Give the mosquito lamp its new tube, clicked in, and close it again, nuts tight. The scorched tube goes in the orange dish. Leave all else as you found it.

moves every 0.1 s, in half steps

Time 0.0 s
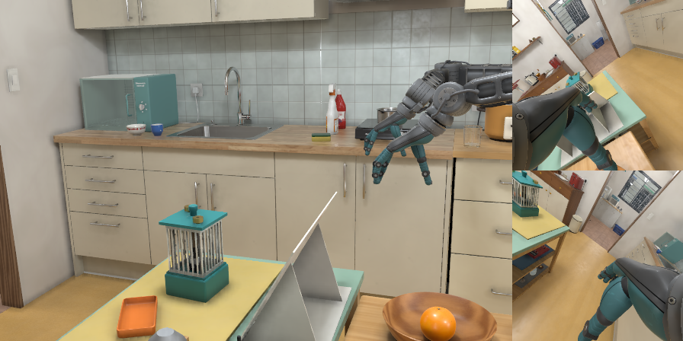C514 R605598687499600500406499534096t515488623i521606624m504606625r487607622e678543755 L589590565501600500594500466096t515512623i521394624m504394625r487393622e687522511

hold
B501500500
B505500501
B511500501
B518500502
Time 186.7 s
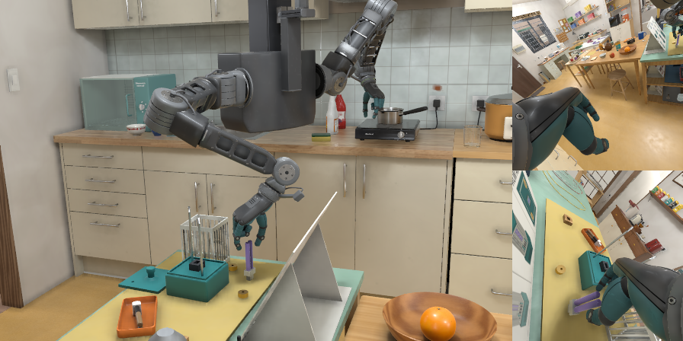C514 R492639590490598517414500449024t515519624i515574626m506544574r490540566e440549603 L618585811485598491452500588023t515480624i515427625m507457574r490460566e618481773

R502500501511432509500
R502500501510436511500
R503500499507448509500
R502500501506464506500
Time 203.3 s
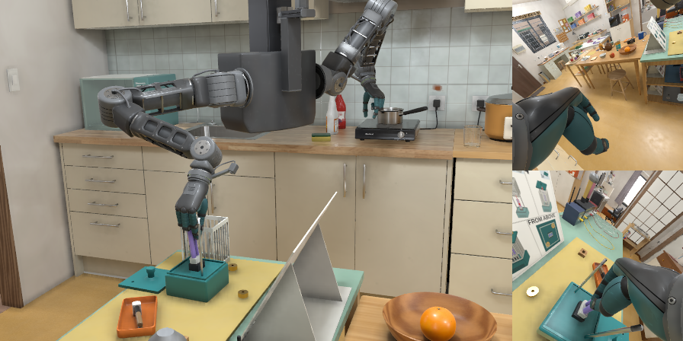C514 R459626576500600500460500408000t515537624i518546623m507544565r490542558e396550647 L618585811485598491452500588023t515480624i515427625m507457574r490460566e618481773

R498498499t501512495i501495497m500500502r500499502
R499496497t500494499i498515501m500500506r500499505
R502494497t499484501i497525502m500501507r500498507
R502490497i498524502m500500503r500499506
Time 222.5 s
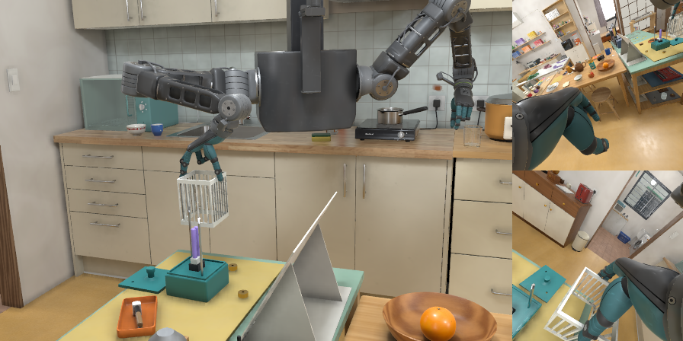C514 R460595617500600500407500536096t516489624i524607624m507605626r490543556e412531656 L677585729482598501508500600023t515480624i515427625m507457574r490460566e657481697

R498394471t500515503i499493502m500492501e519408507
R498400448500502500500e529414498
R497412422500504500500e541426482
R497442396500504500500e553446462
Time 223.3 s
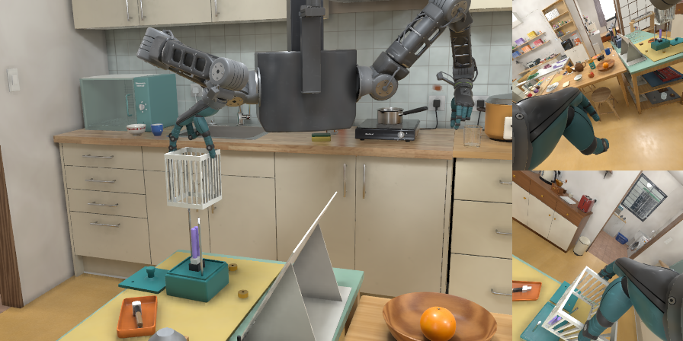C514 R459573582500600500409500540096t516490624i523607624m507605626r490543556e431509644 L678585729482598501508500600023t515480624i515427625m507457574r490460566e656481697

R498504448
R498504476
hold
hold
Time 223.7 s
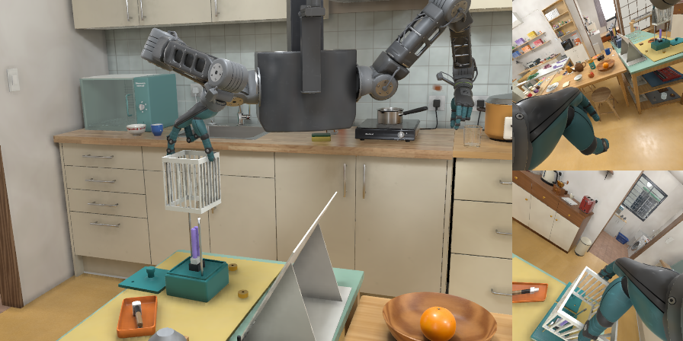C514 R459574577500600500409500541096t516490624i523607624m507605626r490543556e434510640 L677585729482598501508500600023t515480624i515427625m507457574r490460566e657481697

hold
hold
R498520499503500499500
R495544497504500498500
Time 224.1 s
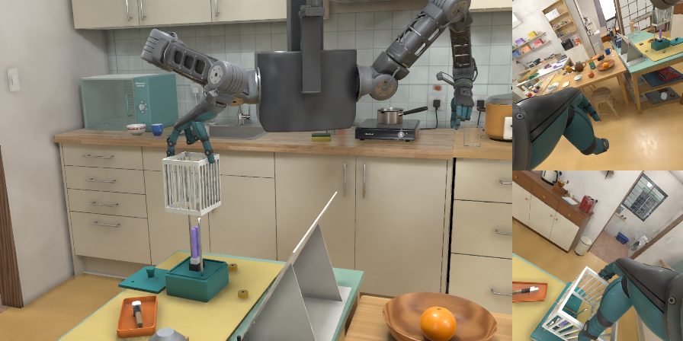C514 R458576577500600501409500541096t516490624i523607624m507605626r490543556e434510640 L677585729482598501508500600023t515480624i515427625m507457574r490460566e657481697

R496572500
R497588501
R500596500
R500596500500500500500e509532480
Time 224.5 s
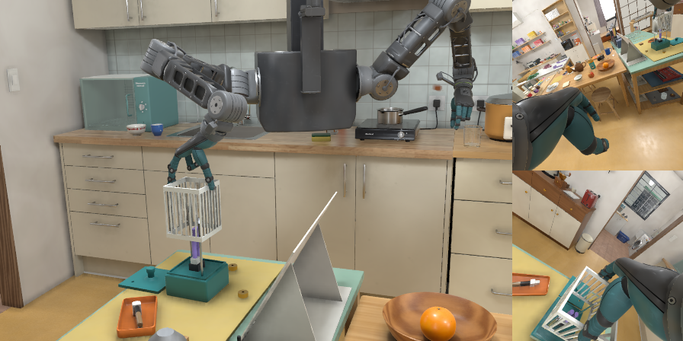C514 R458594577501600501409500541096t516490624i523607624m507605626r490543556e434517637 L677585729482598501508500600023t515480624i515427625m507457574r490460566e656481697

R501590498e513532478
R501582498502500501500e515532479
R502564497503500502500e517528480
R501548494506500501500e521522480
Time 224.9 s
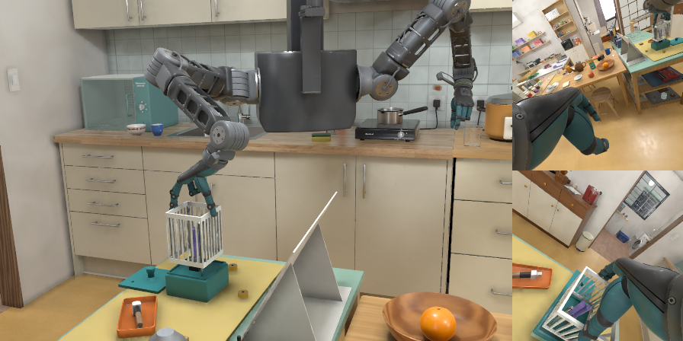C514 R458610576499600504409498541096t516490624i523607624m507605626r490543556e438524632 L678585729482598501508500600023t515480624i515427625m507457574r490460566e656481697

R501528494506500501500
R500516496503500502500
R501506498
hold
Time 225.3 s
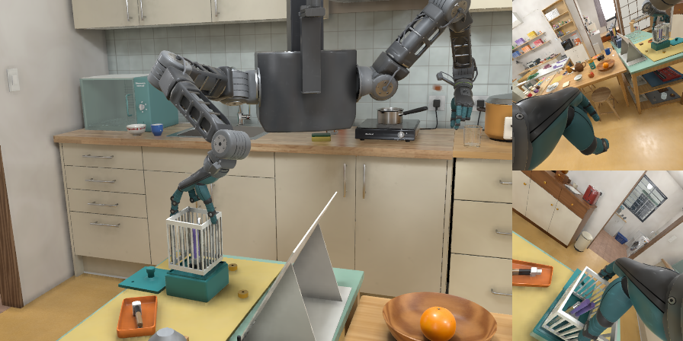C514 R458613576499600506409496541096t516490624i523607624m507605626r490543556e440526630 L678585729482598501508500600023t515480624i515427625m507457574r490460566e656481697

hold
Rt499514503i500494502m500491501
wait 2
R500504500503500499500
R500508500504500500500
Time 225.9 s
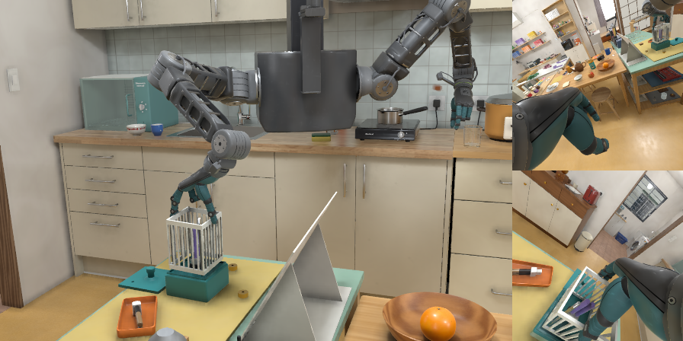C514 R458614576499600507409496540096t515489623i523607624m507605626r490543556e440526630 L677585729482598501508500600023t515480624i515427625m507457574r490460566e656481697

R500508500
R501506498
R500504496498500499500
R501502494497500498500e492510502
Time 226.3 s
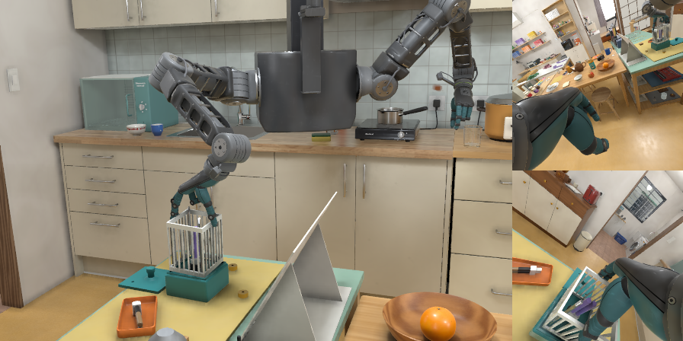C514 R458615575499600508409496540096t515490623i524607624m507605626r490543556e441527629 L677585729482598501508500600023t515480624i515427625m507457574r490460566e656481697

R500502496497500498500e488512505
R501502498497500498500e488512505
R500502500496498500500e491508504
R499502502496500500500
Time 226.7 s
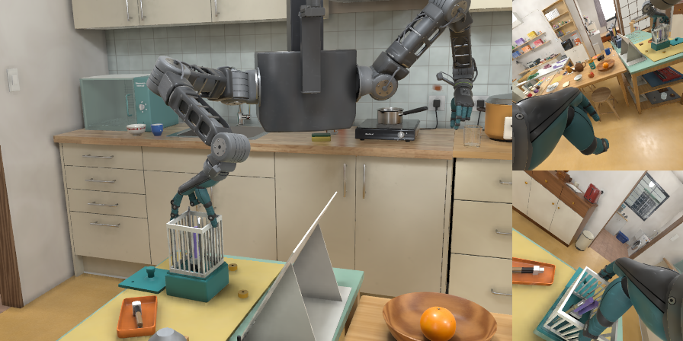C514 R458615575499600505408497540096t515490624i524608623m507606625r490543556e439529630 L677585729482598501508500600023t515480624i515427625m507457574r490460566e656481697

R500504504495500497500
R499504506
R498504508497500498500
R498504508
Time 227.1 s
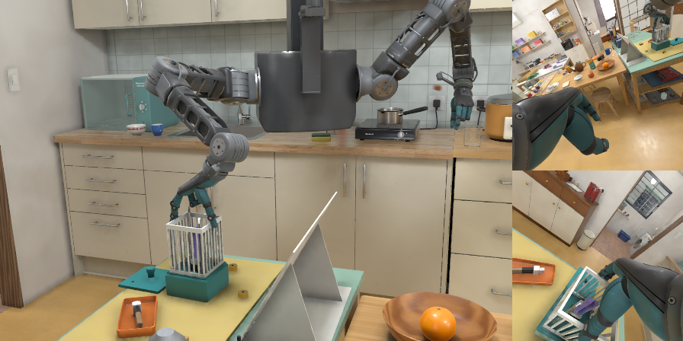C514 R458616576501600502409500540096t515490624i523608623m506606625r490543556e437529631 L677585729482598501508500600023t515480624i515427625m507457574r490460566e656481697

R499502506
R498502503
hold
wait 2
Rt497490496i501503499m500507499
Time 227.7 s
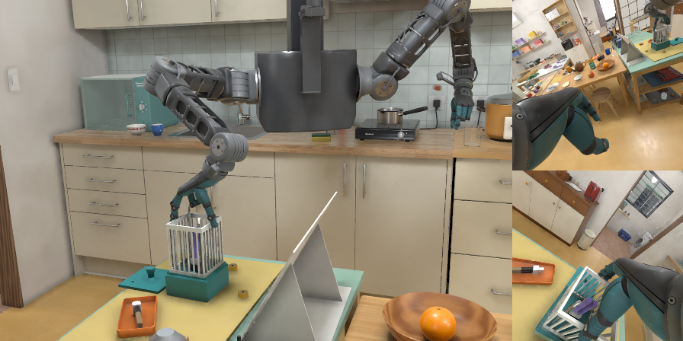C514 R458617576501600502409500540096t515489623i524607623m507606626r490543556e436529632 L678585729482598501508500600023t515480624i515427625m507457574r490460566e656481697

Rt497486495i502503499
R501502503i503502499
Rt499492496i501503499m500507498
R500500500t500496498i498503499m499507498
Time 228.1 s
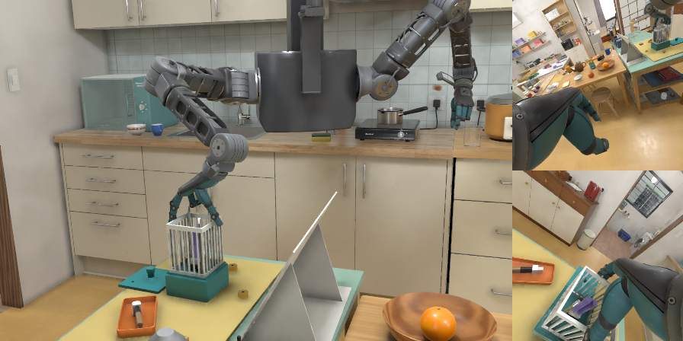C514 R458617577501600502409500541096t512476618i526611622m507615624r490543556e436529632 L677585729482598501508500600023t515480624i515427625m507457574r490460566e656481697

Rt501502501i497504498m498507498
Rt501504502i498503499
Rm498503499
Rm499503500
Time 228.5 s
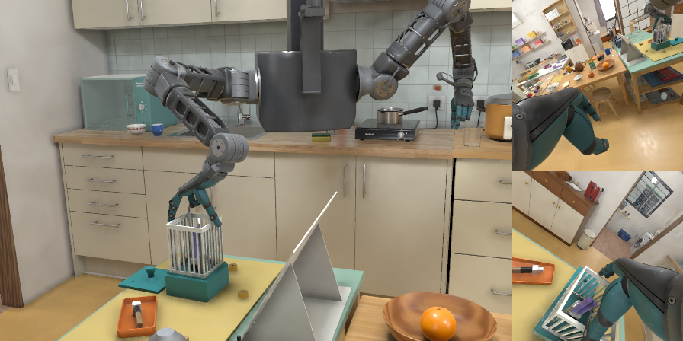C514 R458617577501600502409500540096t513479619i523615620m504621622r490543556e436529632 L677585729482598501508500600023t515480624i515427625m507457574r490460566e656481697

Ri500503498
Ri500504498m500502500
Ri500505497
R500494500i500506497
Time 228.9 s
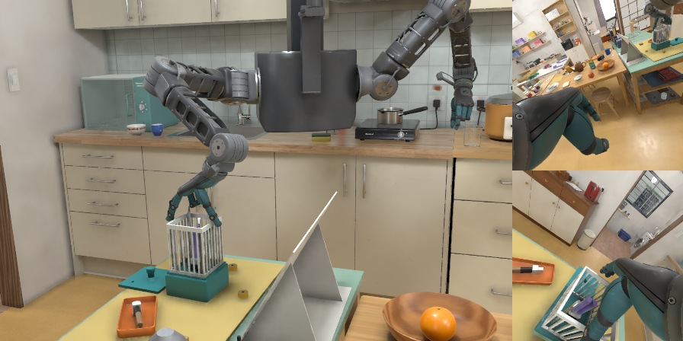C514 R458617577501600502409500540096t513480619i523619618m504623622r490543556e436529632 L677585729482598501508500600023t515480624i515427625m507457574r490460566e656481697

R500468500i500503498
R500444500i500503498
R501442498i500503498
R498460499i500503498
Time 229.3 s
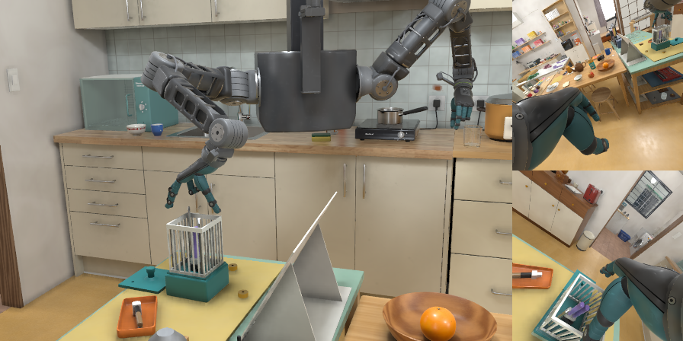C514 R458607577501600502409500540096t513480619i523619618m504623622r490543556e435526634 L677585729482598501508500600023t515480624i515427625m507457574r490460566e656481697

R500480500i500503498
hold
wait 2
Ri500502499m500499500
Rt501502501i498498501m500480503
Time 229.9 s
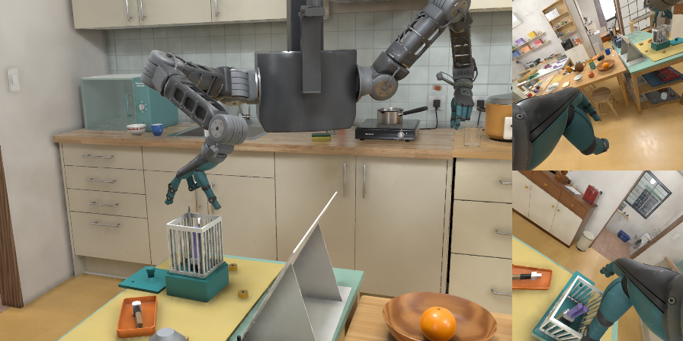C514 R458606577501600502409500540096t513480619i523619618m504623622r490543556e434525634 L677585729482598501508500600023t515480624i515427625m507457574r490460566e656481697

Rt501505502i495492503m500445495r500499503
Rt502507503i493488505m501427465r500499505
Rt501506503i494490504m502447454r500499505
Rm502477461r500499506
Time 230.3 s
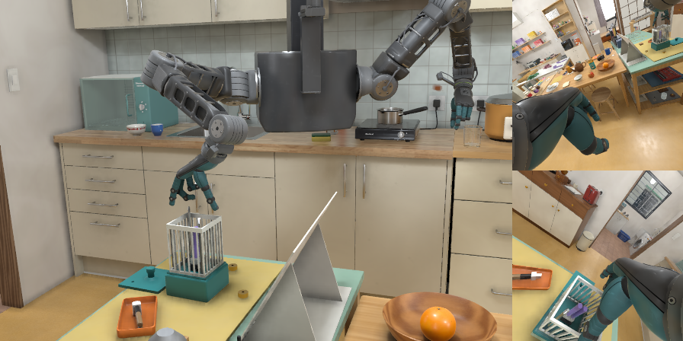C514 R458606577501600502409500540077t515486622i516609622m505548593r490542561e434525634 L677585729482598501508500600023t515480624i515427625m507457574r490460566e656481697

Ri499497501r500499505
Rm500498493r500499504
Rm500500497
hold
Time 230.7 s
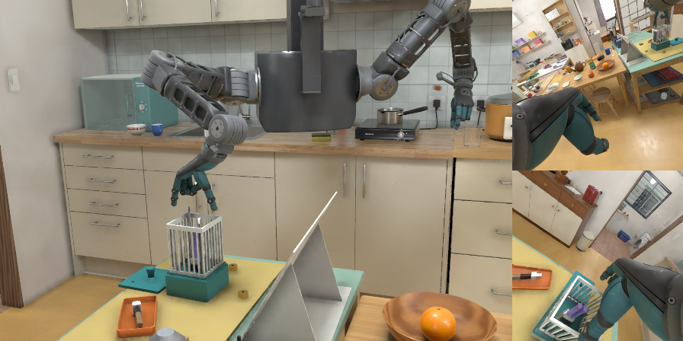C514 R458606577501600502409500540072t515488623i515606623m506544574r490541566e434525634 L677585729482598501508500600023t515480624i515427625m507457574r490460566e656481697

hold
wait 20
R484470507500478500500t500508502i500492502
R463446515500454500500t500517502i500482502
R438462526500426500500i500483501
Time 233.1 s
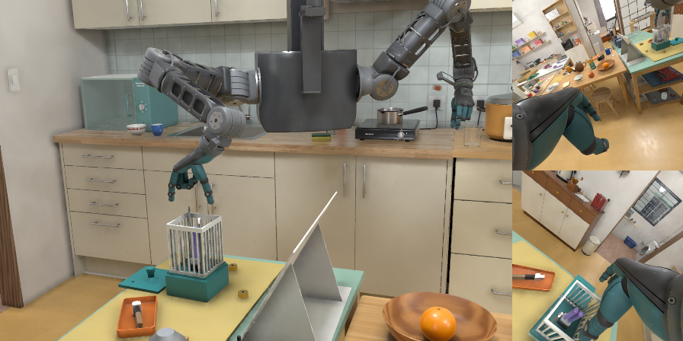C514 R455600578501600502403500526060t515495625i515597625m506544574r490541566e429522639 L678585729482598501508500600023t515480624i515427625m507457574r490460566e656481697

R422500533500406500500t500511500i500488500e395526607
R420520536498400499500t500509499i500489500
R423522536498402499500t500510499i500487500
R430528533498404499500t500511500i500488500
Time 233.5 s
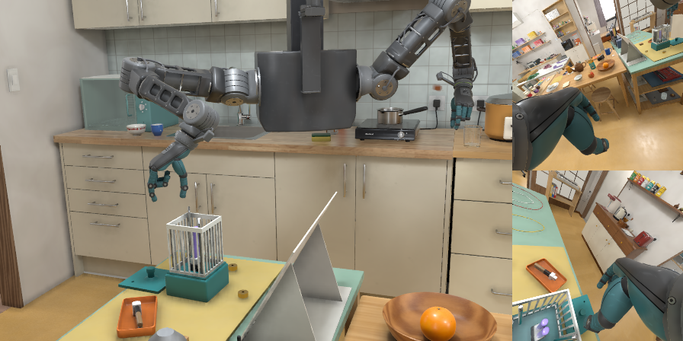C514 R439602585500600501409500460036t515510624i515579626m506544574r490541566e408531664 L677585729482598501508500600023t515480624i515427625m507457574r490460566e657481697

R435538531499406497500t500511500i500495500
R438558531499416497500t500501500i500498500e466598647
R443586526498428499500t501504500i501493499m500500499r500500499e486558610
R455610517497448501500t500499500i500499500m500500501r500499500e494514557
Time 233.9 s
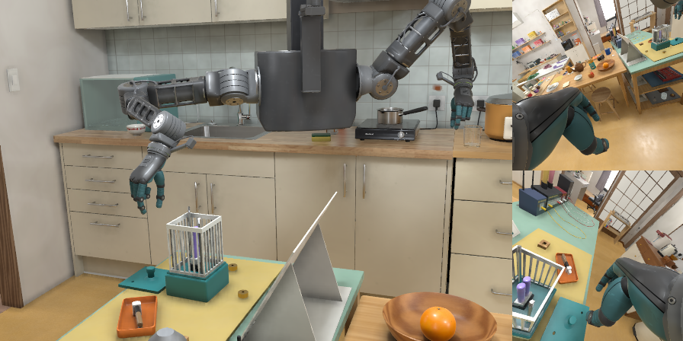C514 R427613591500600501448501415026t515517624i515572625m506544574r490541566e400548693 L678585729482598501508500600023t515480624i515427625m507457574r490460566e657480697

R473624510498472499500t500505499i500495499m500500499r500500499e497490501
R492624502t500503500i499502500m500500501r500500501
R500618500t500504500i500497500m500500499r500501500
R502600501t500500501i500503501m500500501r500500501
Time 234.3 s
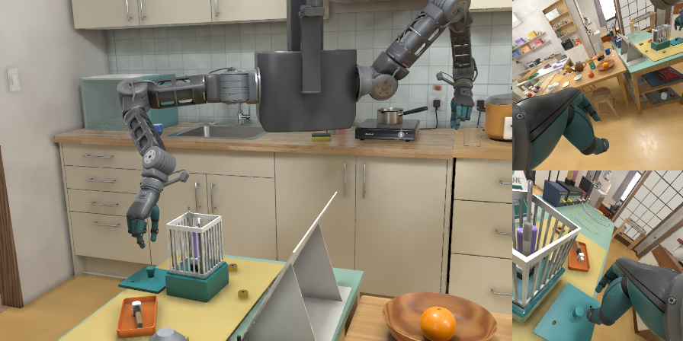C514 R423638592500600500459500409020t515522624i515570625m506544574r490540566e400547688 L678585729482598501508500600023t515480624i515427625m507457574r490460566e656481697

R501572503
R500540500t500499500
R500516500
hold
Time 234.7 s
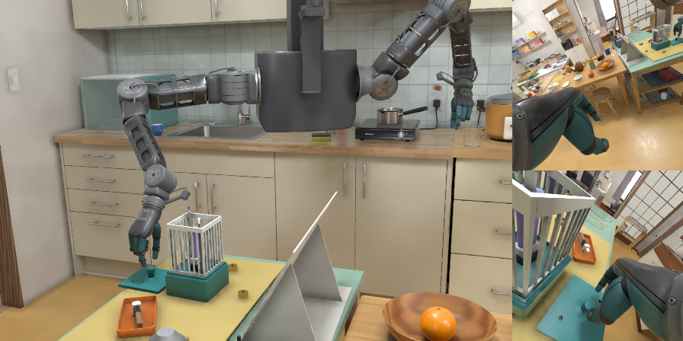C514 R423648592500600500459500409022t515521624i515573626m506544574r490540566e402547682 L678585729482598501508500600023t515480624i515427625m507457574r490460566e656481697

hold
hold
hold
R499522502500498500500
R501542503499496502500
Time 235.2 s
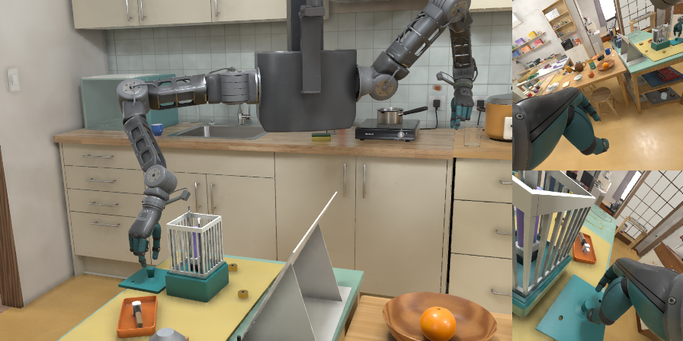C514 R423649592500600500459500409022t515521624i515573626m506544574r490540566e402548681 L677585729482598501508500600023t515480624i515427625m507457574r490460566e656481697

R501546503e509514477
R502534501e506514482
R499524502e503508490
R499512497
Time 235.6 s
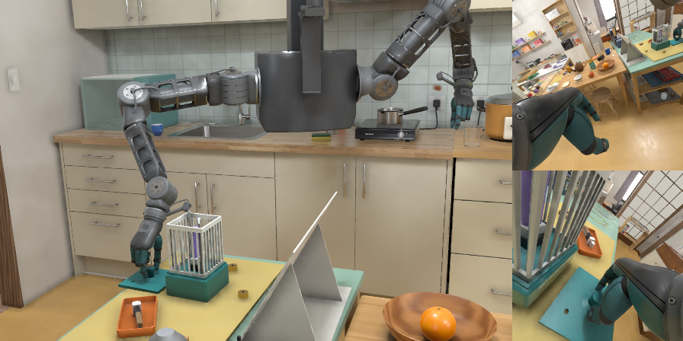C514 R423657592499600500460500408022t515521624i515573626m506544574r490540566e403550677 L677585729482598501508500600023t515480624i515427625m507457574r490460566e656481697

R500506500
hold
hold
R500500500
Rt500505500i500494500
